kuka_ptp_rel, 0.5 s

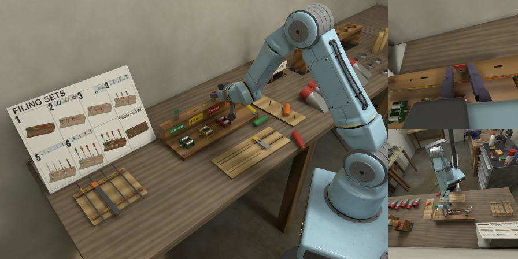R joints 22 35 -1 120 16 -42 9, 610 -242 124, 77 -39 -50, -45 -89 0, 25. Torso joints 478. Camera 260 765 819, 31 -71 -63, -92 -39 -1

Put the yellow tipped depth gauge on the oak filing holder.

PTP_REL {A1 -0.54, A2 -6.06, A3 -0.70, A4 3.82, A5 -3.59, A6 14.81, A7 -4.16}
GRIP(29.1)
